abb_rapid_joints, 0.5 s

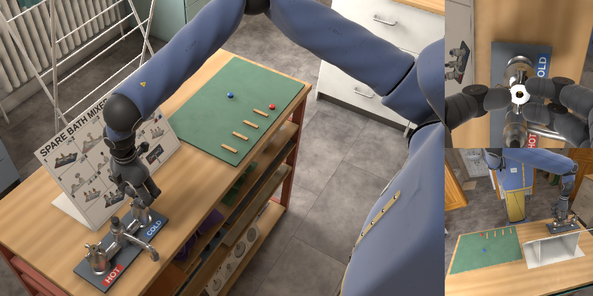R joints 112 4 -114 90 -69 21 -1, 764 137 134, 1 -3 -100, -100 7 -1, 12, tips 0 -19 159, 15 16 160, -15 15 160. Torso joints 689. Base. Camera 175 694 1192, 33 -58 -74, -88 -48 -1
MoveAbsJ [111.6,3.6,-114.1,89.9,-69.0,20.7,-0.7], vmax, fine, tool0;
g_MoveTo 11.7;
Set_thumb [0.0,-19.0,159.0];
Set_index [15.2,15.7,160.3];
Set_middle [-15.2,14.6,159.6];
Set_torso [689.0];
Set_base [0.0,0.0,0.0];

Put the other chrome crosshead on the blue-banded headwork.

MoveAbsJ [110.8,3.5,-114.3,89.9,-68.6,19.8,-0.6], vmax, fine, tool0;
g_MoveTo 0.0;
Set_thumb [0.0,-11.9,154.8];
Set_index [15.2,9.0,157.3];
Set_middle [-15.2,9.9,157.0];
